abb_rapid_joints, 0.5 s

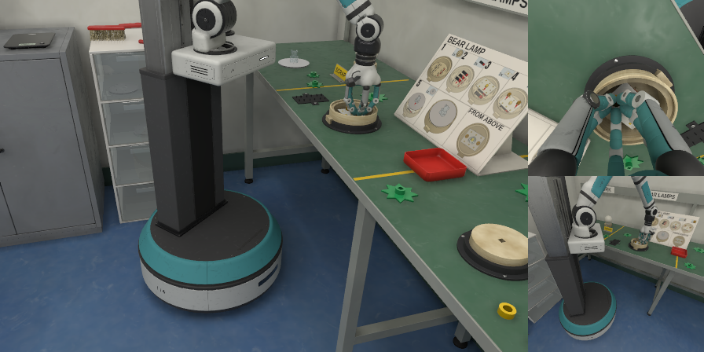R joints -14 28 111 0 41 -115, 541 118 856, 0 0 -100, -63 78 0, 11, tips 0 -13 147, 13 -4 147, 8 11 147, -8 11 147, -15 -4 147. Torso joints 631. Base. Camera 1034 -1137 1387, -48 71 -51, 82 57 2
MoveAbsJ [-13.8,28.2,111.2,-0.1,40.7,-115.0], vmax, fine, tool0;
g_MoveTo 10.9;
Set_thumb [0.0,-12.7,146.9];
Set_index [12.9,-4.0,146.8];
Set_middle [8.2,11.4,146.7];
Set_ring [-8.0,11.0,146.6];
Set_little [-14.7,-4.4,146.6];
Set_torso [630.7];
Set_base [0.0,0.0,0.0];

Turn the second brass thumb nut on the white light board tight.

MoveAbsJ [-13.8,28.6,111.2,-0.2,40.1,-165.0], vmax, fine, tool0;
g_MoveTo 7.5;
Set_thumb [0.0,-11.5,146.9];
Set_index [11.6,-3.8,146.8];
Set_middle [6.9,9.9,146.7];
Set_ring [-6.6,9.5,146.6];
Set_little [-11.3,-3.6,146.5];
Set_base [0.0,-0.1,0.0];
